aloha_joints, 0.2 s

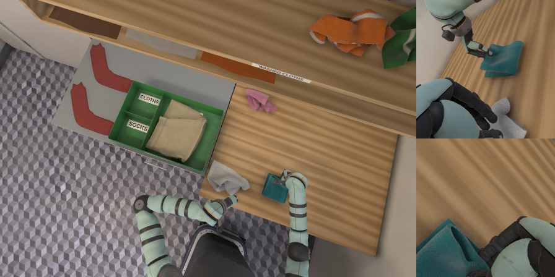R joints 73 12 -18 50 63 -114 62, 640 -94 827, -42 -1 -91, 91 2 -42, 4, tips 13 25 105, 17 42 105, 4 40 106. L joints 59 60 -40 132 85 -93 69, 446 119 922, 0 0 -100, -81 58 0, 9, tips 12 -29 104, 17 -50 105, 3 -50 105. Torso joints 191. Base. Camera 457 229 2073, 19 8 -98, 39 -92 0
[1.026, 1.042, -0.702, 2.311, 1.491, -1.625, 1.210, 0.11, 0.012, -0.029, 0.104, 0.017, -0.050, 0.105, 0.003, -0.050, 0.105, 1.267, 0.207, -0.306, 0.875, 1.093, -1.990, 1.079, 0.05, 0.013, 0.025, 0.105, 0.017, 0.042, 0.105, 0.004, 0.040, 0.106, 0.191, 0.000, 0.000, 0.000]

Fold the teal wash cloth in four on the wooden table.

[1.025, 1.042, -0.701, 2.311, 1.492, -1.625, 1.209, 0.11, 0.012, -0.029, 0.105, 0.017, -0.050, 0.105, 0.003, -0.050, 0.106, 1.329, 0.192, -0.320, 0.711, 1.070, -1.890, 0.986, 0.00, 0.013, 0.029, 0.104, 0.017, 0.041, 0.105, 0.003, 0.040, 0.105, 0.191, 0.000, 0.000, 0.000]
